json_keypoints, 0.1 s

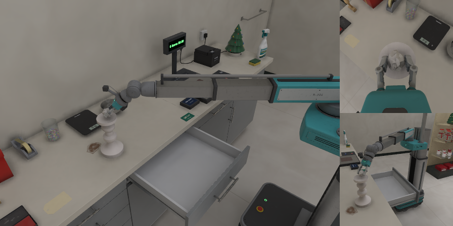R 889 713 405, 56 48 -68, 65 -76 0, 36. Camera -4 1283 1130, 53 -62 -58, -76 -65 0
{"arm": {"points": [821.6, 655.3, 486.0, 870.7, 734.0, 404.8, 907.0, 691.3, 404.8]}}

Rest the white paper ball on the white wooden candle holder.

{"arm": {"points": [829.3, 660.7, 483.1, 876.3, 735.0, 397.3, 910.2, 695.1, 397.3]}}
